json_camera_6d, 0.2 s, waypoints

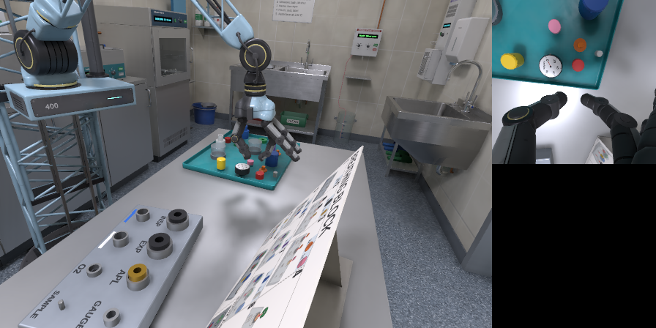R 27 -32 832, 1 91 41, 96 10 -24, 21, tips 0 -23 176, 30 125 157, 0 21 178, -30 125 157. Base. Camera 439, 6 -90 -43
{"arm": {"position": [0.027, -0.032, 0.832], "rotation": [0.264, -0.399, 0.878, 0.965, 0.103, -0.243], "gripper": 0.021, "thumb": [0.000, -0.023, 0.176], "index": [0.030, 0.125, 0.157], "middle": [0.000, 0.021, 0.178], "ring": [-0.030, 0.125, 0.157]}, "base": [0.000, 0.000, 0.000]}

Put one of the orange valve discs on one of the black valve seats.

{"arm": {"position": [0.052, -0.052, 0.882], "rotation": [0.191, -0.413, 0.891, 0.982, 0.069, -0.179], "gripper": 0.022, "thumb": [0.000, -0.024, 0.176], "index": [0.030, 0.125, 0.157], "middle": [0.000, 0.022, 0.178], "ring": [-0.030, 0.125, 0.157]}, "base": [0.000, 0.000, 0.000]}
